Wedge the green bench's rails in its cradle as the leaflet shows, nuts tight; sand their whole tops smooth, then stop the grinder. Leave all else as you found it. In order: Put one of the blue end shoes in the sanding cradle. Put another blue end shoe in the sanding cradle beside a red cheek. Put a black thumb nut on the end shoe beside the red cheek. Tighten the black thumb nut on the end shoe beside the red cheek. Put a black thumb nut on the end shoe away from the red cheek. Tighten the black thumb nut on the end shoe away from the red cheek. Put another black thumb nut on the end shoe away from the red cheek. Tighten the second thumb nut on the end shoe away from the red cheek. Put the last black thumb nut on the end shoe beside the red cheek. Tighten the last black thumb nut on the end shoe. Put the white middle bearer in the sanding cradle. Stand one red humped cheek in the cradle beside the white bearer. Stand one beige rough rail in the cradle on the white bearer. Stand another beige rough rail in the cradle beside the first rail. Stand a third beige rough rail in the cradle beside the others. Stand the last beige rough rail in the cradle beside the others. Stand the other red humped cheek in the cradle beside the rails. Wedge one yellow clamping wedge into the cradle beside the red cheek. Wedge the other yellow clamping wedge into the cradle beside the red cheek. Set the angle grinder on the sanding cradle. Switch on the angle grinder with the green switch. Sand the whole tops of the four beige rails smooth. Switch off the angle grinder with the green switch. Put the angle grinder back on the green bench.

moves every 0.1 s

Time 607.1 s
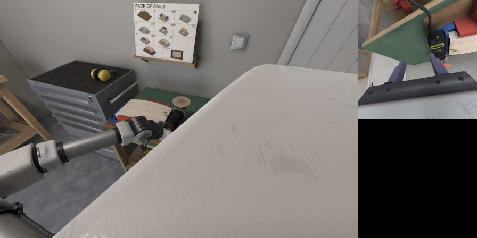C542 R490624364540574554418502558062e400566274 E448542

R485518506493482503500
R486518506494482503500
R486518507495482503500
R485517507496482503500e506503514
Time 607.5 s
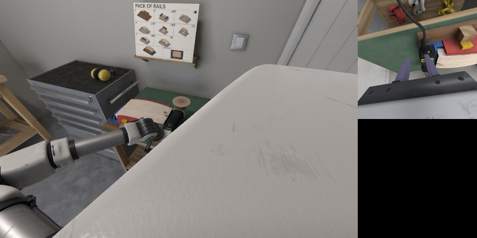C542 R483633367520581555405503531037e402568279 E448542

R486517507497482503500e507503515
R490518510497484502500
R494517513498488502500
R498510509499494501500
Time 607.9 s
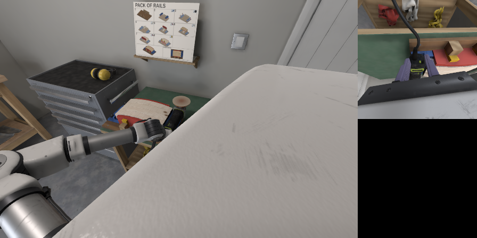C542 R479639371506584554400501510037e405570287 E448542

hold
hold
R500500500
hold
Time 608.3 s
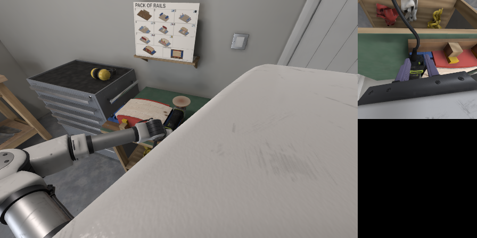C542 R479641372504584554400500506037e406571287 E448542

hold
hold
hold
hold
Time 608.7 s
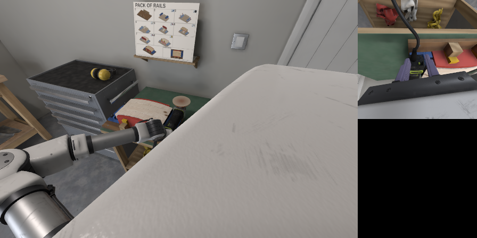C542 R479641372504584554400500507037e406571287 E448542

hold
hold
hold
hold
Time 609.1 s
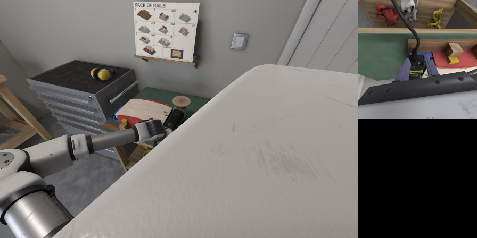C542 R479641372504584554400500507037e406571287 E448542

hold
hold
hold
hold
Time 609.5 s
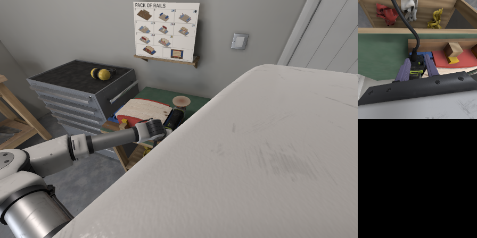C542 R479641372504584554400500507037e406571287 E448542

hold
hold
hold
hold
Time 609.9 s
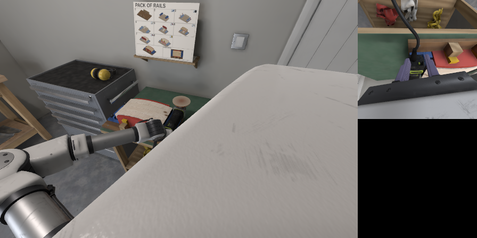C542 R479641372504584554400500507037e406571287 E448542

hold
hold
hold
hold
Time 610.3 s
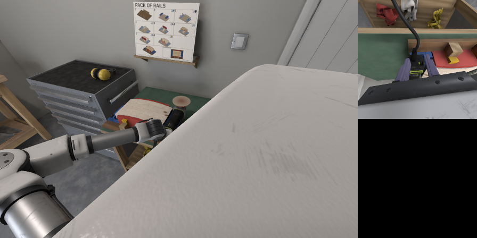C542 R479641372504584554400500507037e406571287 E448542

hold
hold
hold
hold
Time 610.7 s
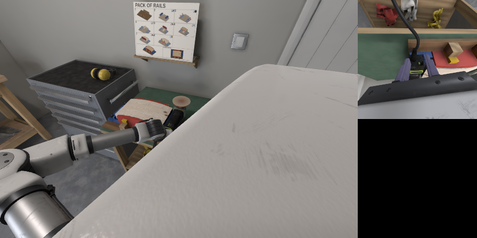C542 R479641372504584554400500507037e406571287 E448542

hold
hold
hold
hold
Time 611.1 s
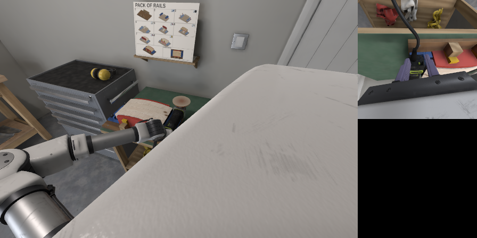C542 R479641372504584554400500507037e406571287 E448542

hold
hold
hold
hold
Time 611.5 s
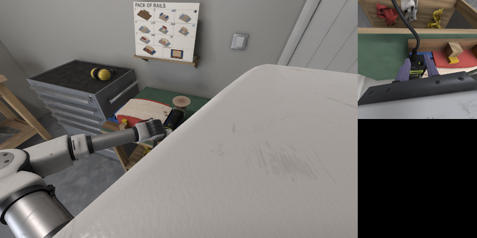C542 R479641372504584554400500507037e406571287 E448542

hold
hold
hold
hold
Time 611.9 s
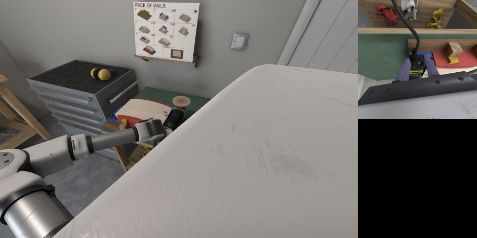C542 R479641372504584554400500507037e406571287 E448542

hold
hold
hold
R500500501
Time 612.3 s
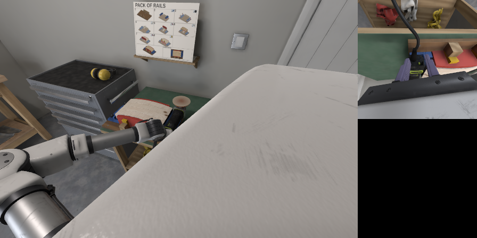C542 R479641372504584554400500507037e406571287 E448542

R502501502500499501500
R503502502501499502500
R503502502501499502500
R503502502501499501500
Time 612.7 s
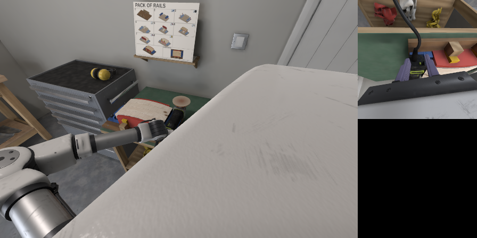C542 R480641373502584555400498505037e407571289 E448542

R503502503501499501500
R504502503501499502500
R503502503
R502501503500499501500
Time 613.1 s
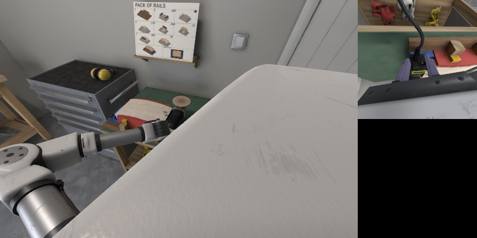C542 R481642375499583556400496504037e409572292 E448542

R501500502
R501500502
R501500502
R501500502
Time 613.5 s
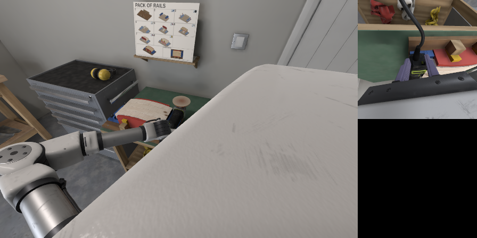C542 R481642375498583556400496503037e410572293 E448542

R501500503
R501500503
R500500500
hold
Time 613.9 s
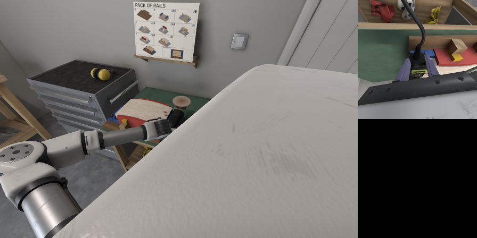C542 R482642376499583556400496504037e410572294 E448542

hold
hold
hold
hold
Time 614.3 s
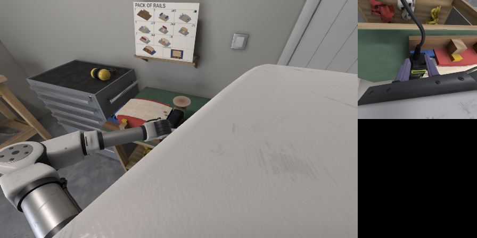C542 R482642376499583556400496503037e410572294 E448542

hold
hold
hold
hold
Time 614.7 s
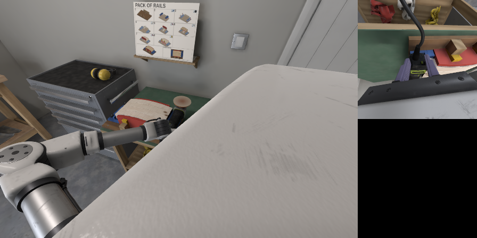C542 R482642376499583556400496503037e410572294 E448542

hold
hold
R501500501
R501500502500500500476
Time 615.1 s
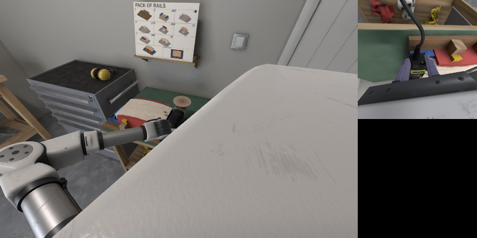C542 R482642376499583556400496503037e410572294 E448542

hold
hold
hold
hold
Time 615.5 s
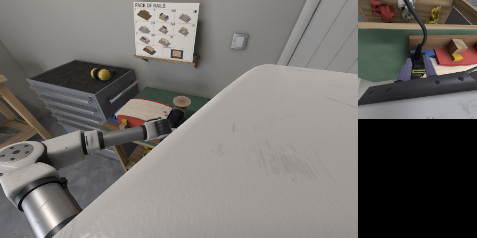C542 R482642376498583556400496503024e410572294 E448542

hold
hold
hold
hold
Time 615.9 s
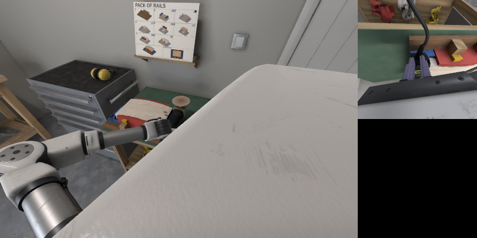C542 R482642376499583556400496503015e410572294 E448542

hold
hold
hold
hold
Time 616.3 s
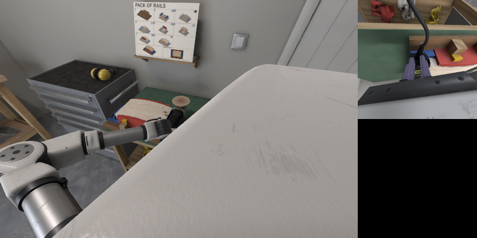C542 R482642376499583556400496503014e410572294 E448542

R500500501501500500512
hold
hold
hold
